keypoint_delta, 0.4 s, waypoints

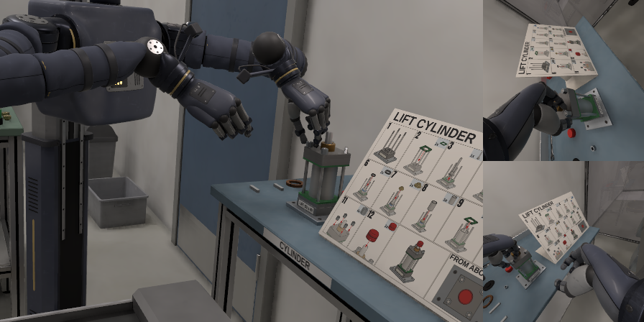R 16 222 1053, 48 71 52, 74 0 -68, 11, tips 15 28 124, 15 65 125, 6 43 74, -10 40 66, -21 39 59. L 176 260 1191, 25 94 22, -67 1 75, 10, tips 15 -29 124, 15 -64 125, 6 -45 71, -10 -41 65, -22 -40 59. Base. Camera 427, 2 26 97, 100 -9 0

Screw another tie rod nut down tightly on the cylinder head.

R500500501497499504504499498t500500500i500500500m500500500l499500500 L500500500503500499497500506t500497500i500502500m500501503r500500501l500500500 B500500500
